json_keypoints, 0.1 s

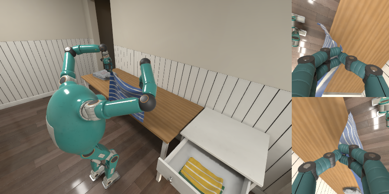R 423 -244 1215, 25 19 -95, -93 33 -18, 0, tips 0 -6 144, 12 5 146, -12 3 145. L 428 266 1218, 22 -2 -98, 93 32 20, 0, tips 0 5 143, 12 -7 145, -12 -7 145. Base. Camera -204 -839 1666, 62 58 -52, 70 -71 5
{"right": {"points": [392.8, -267.0, 1328.5, 431.9, -247.4, 1216.3, 413.4, -240.8, 1212.8], "thumb": [0.0, -5.6, 144.1], "index": [11.5, 4.6, 145.8], "middle": [-11.5, 2.9, 145.3]}, "left": {"points": [401.3, 267.5, 1335.0, 436.9, 268.9, 1219.9, 418.3, 262.6, 1215.9], "thumb": [0.0, 4.9, 143.3], "index": [11.5, -6.9, 145.1], "middle": [-11.5, -6.9, 145.1]}, "base": [0.0, 0.0, 0.000]}

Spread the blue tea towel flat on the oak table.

{"right": {"points": [398.2, -267.9, 1326.8, 436.7, -248.3, 1214.4, 418.2, -241.6, 1211.0], "thumb": [0.0, -2.5, 142.6], "index": [11.5, 1.6, 144.6], "middle": [-11.5, 1.1, 144.1]}, "left": {"points": [406.6, 266.6, 1333.4, 441.6, 268.0, 1218.2, 423.0, 261.7, 1214.3], "thumb": [0.0, -2.5, 140.0], "index": [11.5, 0.1, 142.1], "middle": [-11.5, 0.1, 142.1]}, "base": [-4.8, 0.4, -0.001]}
